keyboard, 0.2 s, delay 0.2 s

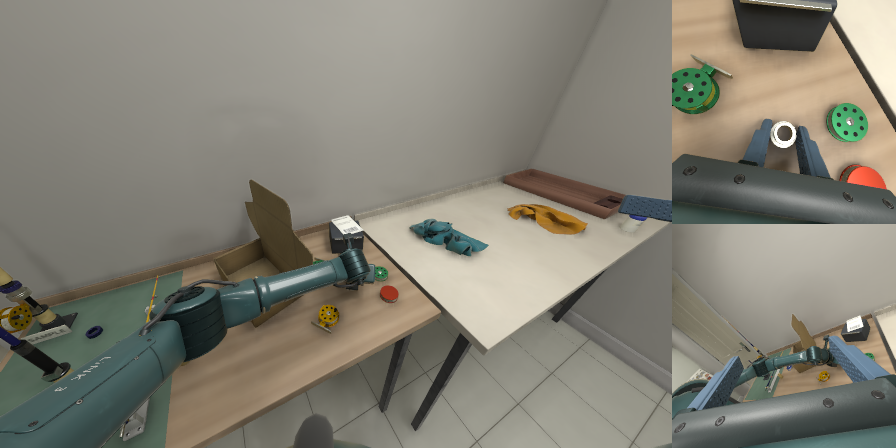R 298 94 174, -79 7 61, 57 42 70, 110. L 52 511 480, 7 80 59, 99 0 -12, 31. Base. Head -4 33. Camera 530, 0 55 83, 100 0 0

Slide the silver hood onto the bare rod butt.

L> r16 s3 e1 x6
